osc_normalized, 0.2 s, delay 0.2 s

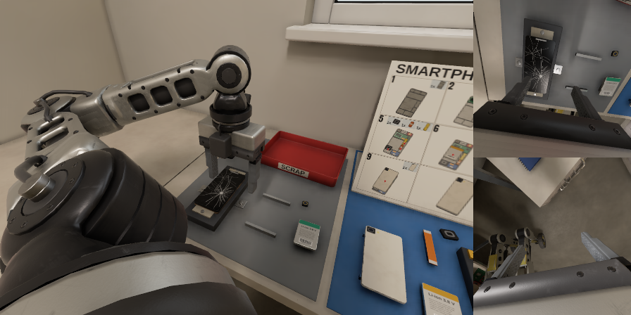R 283 -402 147, 0 0 -100, 0 -100 0, 110. L 240 395 79, 0 -1 -100, 53 -85 1, 80. Base. Head 62 34. Camera 81 78 372, 39 73 -56, 88 -47 0

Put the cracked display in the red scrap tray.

[0.000, 0.000, 0.000, 0.000, 0.000, 0.000, -1.00, -0.017, 0.040, -0.029, -0.006, -0.007, 0.017, -0.45, 0.000, 0.000, 0.000, 0.000, 0.000]
